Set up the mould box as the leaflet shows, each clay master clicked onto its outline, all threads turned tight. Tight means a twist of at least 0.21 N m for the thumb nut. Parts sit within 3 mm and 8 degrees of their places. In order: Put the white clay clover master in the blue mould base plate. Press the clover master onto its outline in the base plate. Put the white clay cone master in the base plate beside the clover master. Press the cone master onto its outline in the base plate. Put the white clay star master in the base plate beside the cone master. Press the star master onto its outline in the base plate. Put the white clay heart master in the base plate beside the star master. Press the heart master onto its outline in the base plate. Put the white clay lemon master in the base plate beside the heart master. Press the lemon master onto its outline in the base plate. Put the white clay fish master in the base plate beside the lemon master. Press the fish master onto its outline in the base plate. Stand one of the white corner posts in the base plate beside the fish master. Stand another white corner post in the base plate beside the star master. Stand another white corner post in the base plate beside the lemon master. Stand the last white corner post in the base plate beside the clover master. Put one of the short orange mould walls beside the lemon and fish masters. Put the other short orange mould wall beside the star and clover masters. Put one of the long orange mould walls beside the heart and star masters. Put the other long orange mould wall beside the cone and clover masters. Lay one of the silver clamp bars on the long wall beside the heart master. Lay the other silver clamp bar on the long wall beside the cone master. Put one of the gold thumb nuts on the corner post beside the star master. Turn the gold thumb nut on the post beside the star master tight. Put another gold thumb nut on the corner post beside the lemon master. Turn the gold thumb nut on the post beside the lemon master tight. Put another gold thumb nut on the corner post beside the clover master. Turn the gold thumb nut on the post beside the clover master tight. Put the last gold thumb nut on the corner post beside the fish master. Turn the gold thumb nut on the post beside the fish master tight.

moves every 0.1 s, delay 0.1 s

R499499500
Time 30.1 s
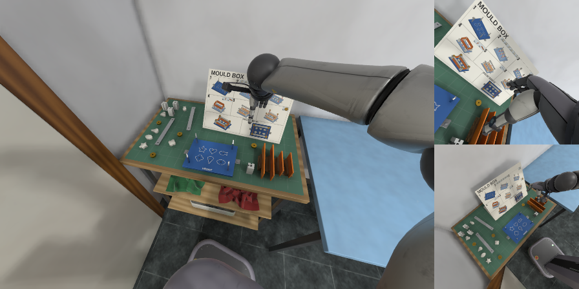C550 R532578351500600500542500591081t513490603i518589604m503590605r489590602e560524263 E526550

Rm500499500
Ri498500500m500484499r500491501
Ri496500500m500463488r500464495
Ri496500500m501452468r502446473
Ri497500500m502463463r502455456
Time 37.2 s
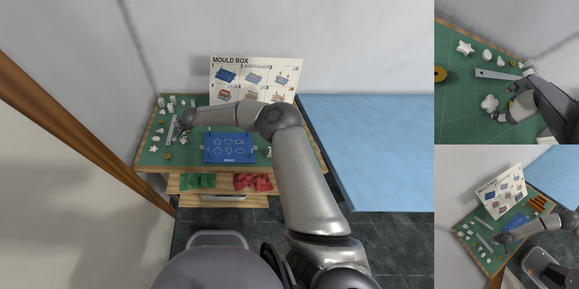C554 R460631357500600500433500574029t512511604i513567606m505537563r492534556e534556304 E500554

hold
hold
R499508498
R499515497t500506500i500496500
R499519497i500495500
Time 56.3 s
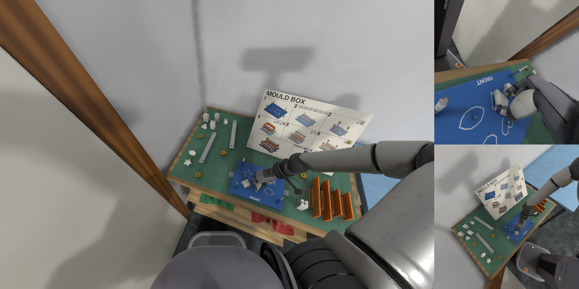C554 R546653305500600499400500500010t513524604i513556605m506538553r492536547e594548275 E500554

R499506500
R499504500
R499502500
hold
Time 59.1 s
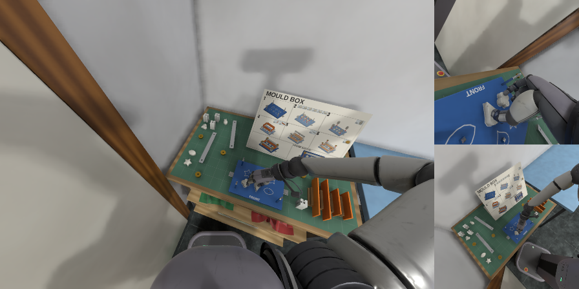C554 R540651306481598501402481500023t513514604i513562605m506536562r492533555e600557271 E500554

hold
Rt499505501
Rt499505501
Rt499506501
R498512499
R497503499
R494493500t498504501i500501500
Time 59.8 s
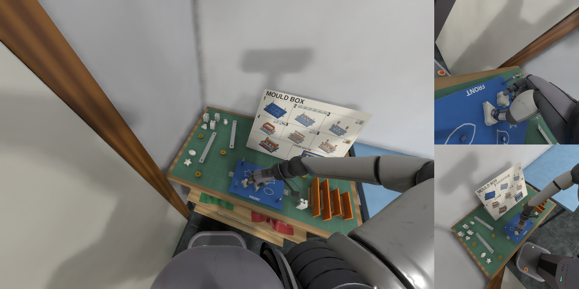C554 R540651306482598501402482500021t513515604i513562605m506536562r492533555e600556271 E500554

R479489507499499502500
R463488515500499500500
R448490522500498497500t500498500
R439495526500498496500t501497499
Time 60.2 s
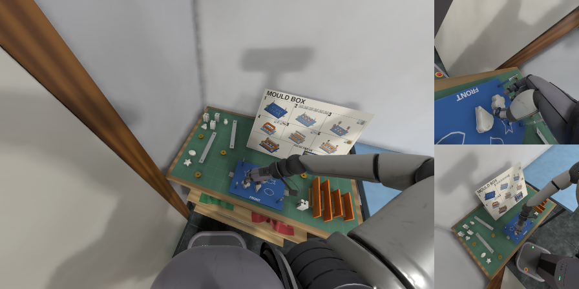C554 R534648307481598500402481499018t512519605i513563605m506536562r492533555e596554276 E500554

R434498528500497495500
R433499528500498495500
R432499528500498495500
R432499528501498496500t500499500
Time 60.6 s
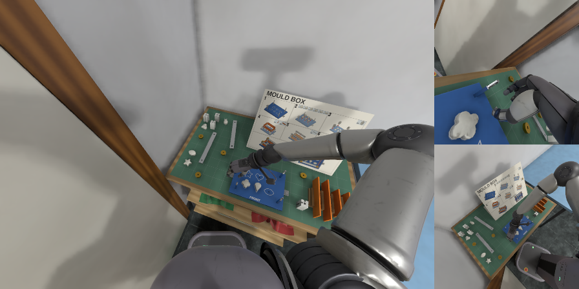C554 R514648316487599499401487497021t512516604i513563605m506536562r492533555e580553291 E500554

R431499528501497496500e434498535
R431499528501497496500
R432499527501498495500
R432499527501498495500
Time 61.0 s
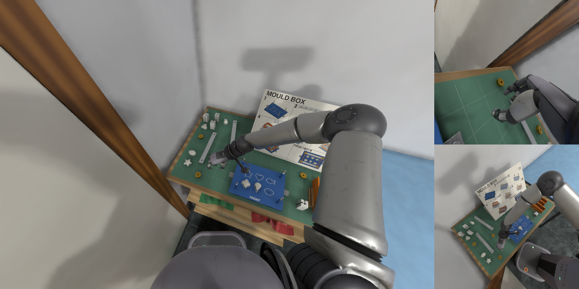C554 R493648325492600499401492494022t512515604i513563605m506536562r492533555e559552301 E500554

R434500526501498495500
R436500526501498496500
R444500522501498496500
R454501518
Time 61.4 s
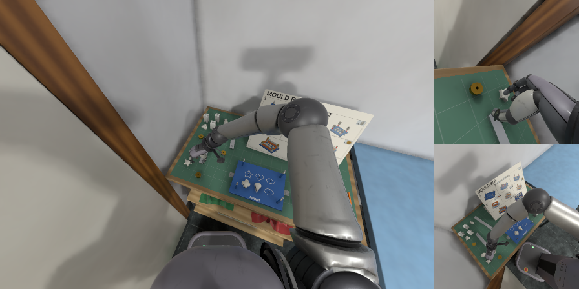C554 R473648333498600500400498491022t512515604i513563605m506536562r492533555e537555304 E500554

R470503512501499498500
R483505506
R492505503
R497504501
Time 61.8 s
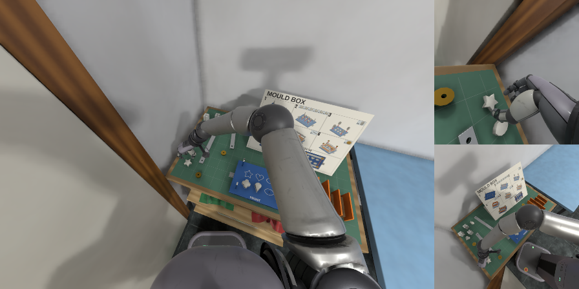C554 R464649337500600500400500490022t512515604i513563605m506536562r492533555e529559304 E500554

R499503500
hold
hold
hold
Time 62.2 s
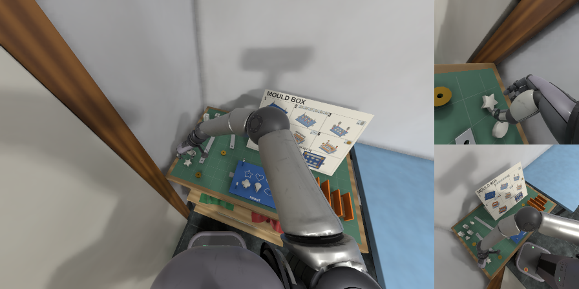C554 R463651337500600500400500490022t512515604i513563605m506536562r492533555e529559304 E500554

hold
R499509499
R499517499t500504500i500496500
R499521499499500500500t500505500
R500519500i500496500
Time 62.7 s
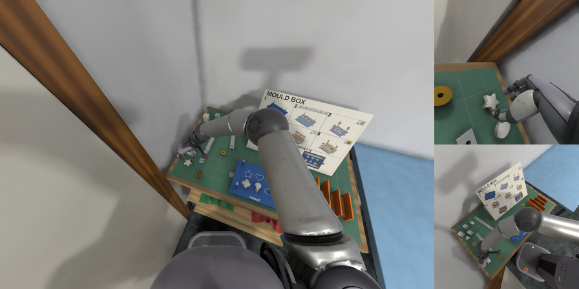C554 R463654337500600500400500490020t512517604i513562605m506536562r492533555e528563305 E500554

R500514499t500504500i500496500
Rt500503500i500496500
Rt500503500i500496500
Rt500503500i500496500
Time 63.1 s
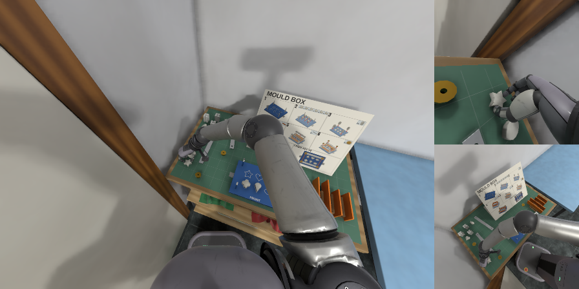C554 R463658337500600499400500490013t513521604i513557605m506536562r492533555e528566305 E500554

Rt500504500i500496500
Ri500496500
Rt500503499i500496499
Rt501509497i502490497m500500498r500501498
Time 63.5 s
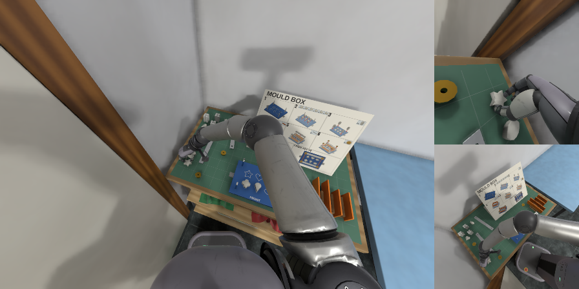C554 R463658337500600499400500490010t513523605i512555606m506536562r492533555e528566305 E500554

R500498500t502515495i503485494m500500497r500500497
R500487500t502516495i503485495
R501473499500499500500t501516495i502485495m500500497r500500498
R507457497500495500500m500500497r500500498
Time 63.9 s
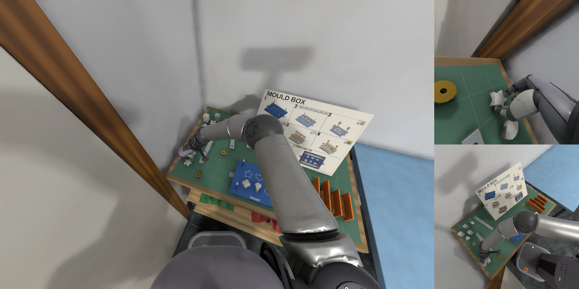C554 R463655337500600500400500490008t513524604i514553605m506536559r492534552e528564305 E500554

R517447494500490500500r500500498
R535455490500479500500t502516495m500500497r500500498e527465495
R553469486500470500500e534475496
R566485483500462500500m500500498r500500498
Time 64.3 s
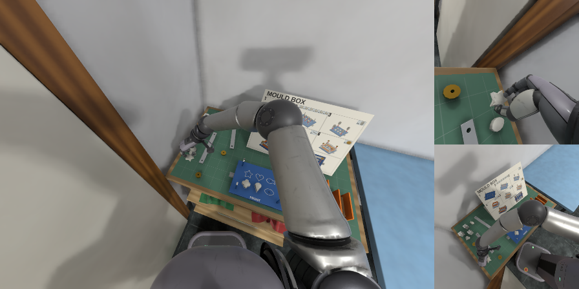C554 R472641335500600500404500473008t513524604i513553605m506537555r492534550e536552304 E500554

R572493482500459500500m500500498r500501498
R574497481499457500500
R575499481499457500500
R575500481499456499500m500501499r500501499
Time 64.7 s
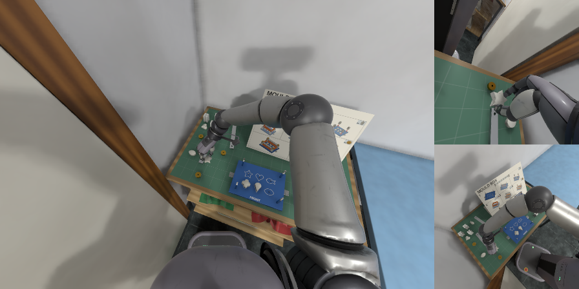C554 R495639330500600500425500434008t513524604i513553605m506537554r492535548e547550303 E500554

R576500481500456499500
R576500480500456499500
R575501480499457499500
R572506481499459499500
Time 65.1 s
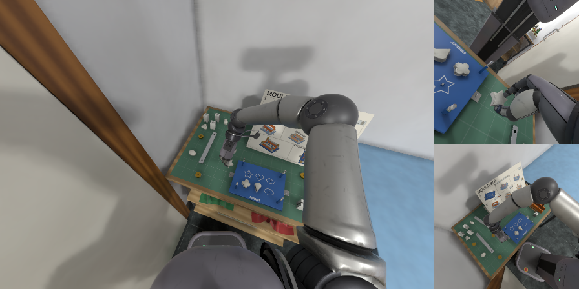C554 R518640324500600501463500407008t513524604i513553605m506538553r492536547e556549301 E500554

R565511483499462499500
R546522488499473499500
R527530493499484499500
R511529497
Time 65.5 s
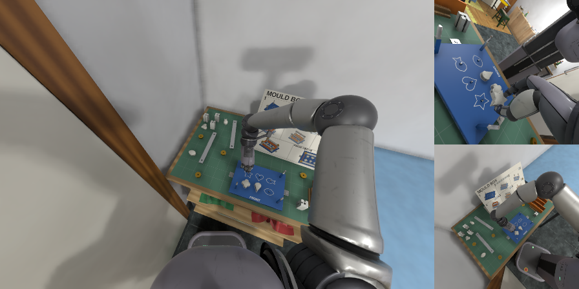C554 R535645321500600499495499400008t513524604i513553605m506538553r492536547e561550300 E500554

R503522499
R500513499
R500507498
R500504499501500500500
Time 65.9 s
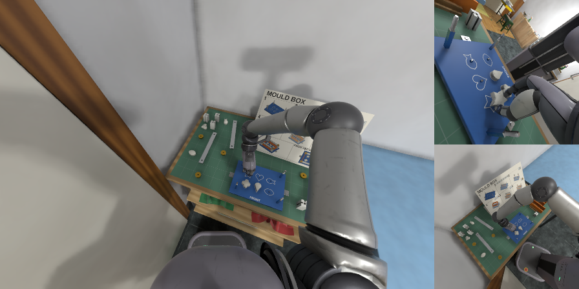C554 R536651320501600499497499400008t513524604i513553605m506538553r492536547e560554301 E500554

hold
hold
hold
hold
R498501499499500499500
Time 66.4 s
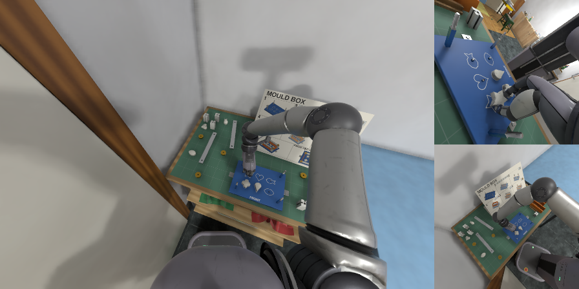C554 R536652320500600500497500400008t513524604i513553605m506538553r492536547e560554301 E500554

R498503500
R497505500
R498506500
R499506499
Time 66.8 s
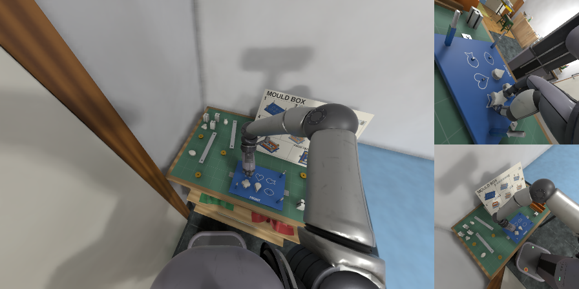C554 R536653320501600499497499400008t513524604i513553605m506538553r492536547e559555302 E500554

R499506499
hold
hold
hold
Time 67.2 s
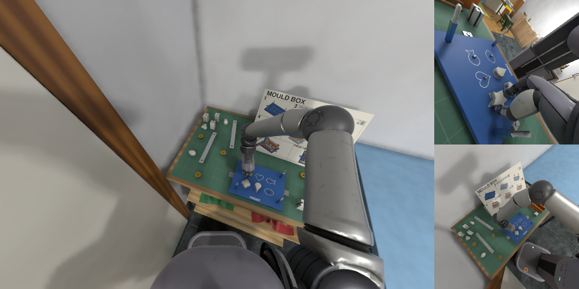C554 R536655320501600499497499400008t513524604i513553605m506538553r492536547e559557302 E500554

R499500499
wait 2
Rt501508498i501492498
Rt499500500i500500501
Rt500498500i500502500
Rt500497500i500503500
Rt500497500i500503499
Rt500497500i500503500
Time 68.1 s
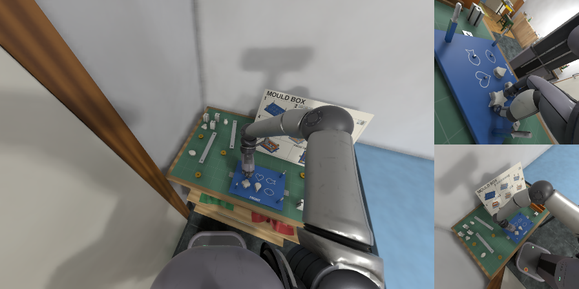C554 R536655320501600499497499400013t513521604i513556605m506538553r492536547e559557302 E500554

Ri500503500m500499503r500499502
Ri500503500m500499506r500499504
Rt500499500m500499506r500499505
Rm499500505r500499505
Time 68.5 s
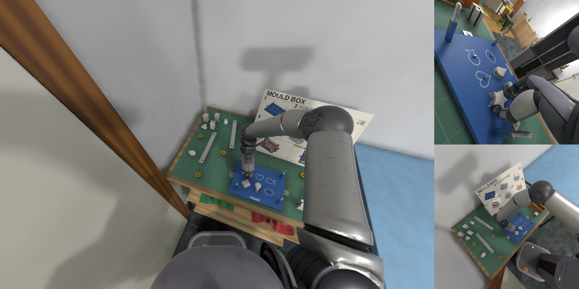C554 R536655320501600499497499400016t513519604i513560605m506536558r492534551e559557302 E500554

R500494499499500500500t500499500m499500504r500499504
R500486498498500500500
R501483494493500500500m500500502r500500502
R502485489486500501500
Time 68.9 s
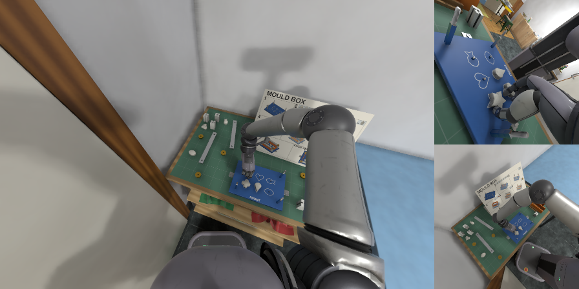C554 R536652320501600497497497400017t512519604i513561605m505536561r492533555e559556302 E500554

R503493487483500502500
R503502489485500502500
R502509492
R500512495
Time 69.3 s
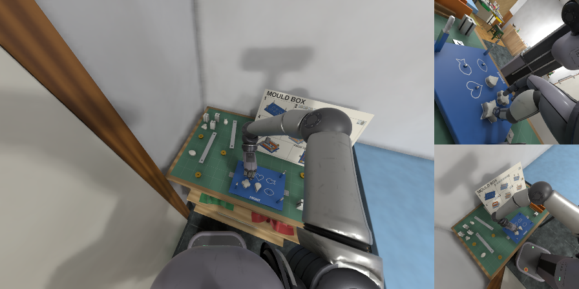C554 R537651316499598482498482402017t512519604i513561605m505536562r492534555e559559303 E500554

R500513496498500500500
R500513497t500500501
hold
R500512496t500499502
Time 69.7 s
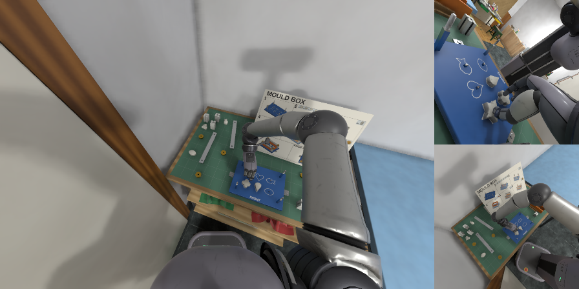C554 R537652317499598481497481402016t513520603i513561605m505536562r492534555e559561304 E500554

hold
hold
R500502495t499497502
R500490495t499491501i500505500
R500472496t499486501i500509500
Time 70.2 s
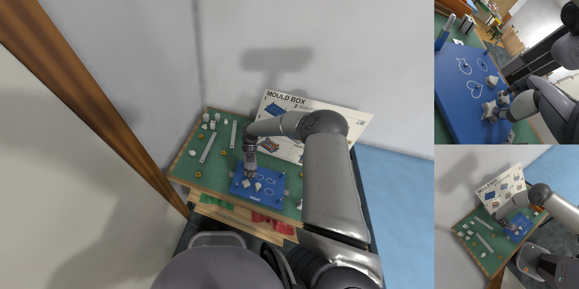C554 R537651316499598481498481402019t513517605i513561605m505536562r492534555e559560303 E500554

R500452498t499486500
R499437499t500494499
R500433497t500500499
R504433495501500500500t501503499
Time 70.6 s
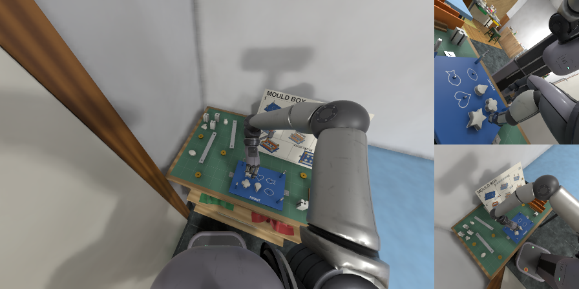C554 R537635316499598480498480402034t512507605i513569605m505536562r492534555e562549299 E500554

R510435491502500500500e515455473
R522444482505500499500t500501500
R533455472507500499500
R543471465510500499500
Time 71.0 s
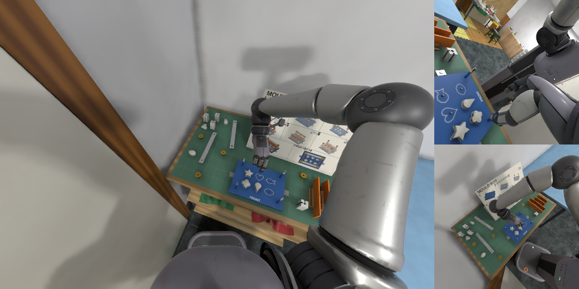C554 R543616311500599484497484401032t513509604i513569605m505536562r492534555e569535289 E500554

R548484461511500500500
R545494463510500500500
R539498468509500500500
R529500475507500499500
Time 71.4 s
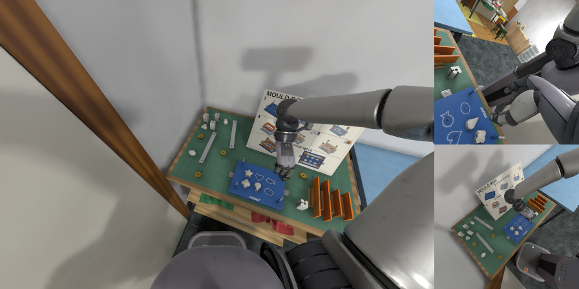C554 R557613301499600496497496400032t513509604i513569605m505536562r492534555e583529273 E500554

R520500482
R511500489
R505500495501500500500
hold
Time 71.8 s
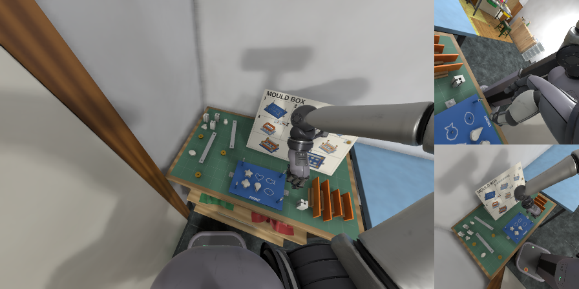C554 R563613297500600500497500400032t513509604i513569605m505536562r492534555e587528266 E500554

hold
hold
B500500501
B499500508
B498501522
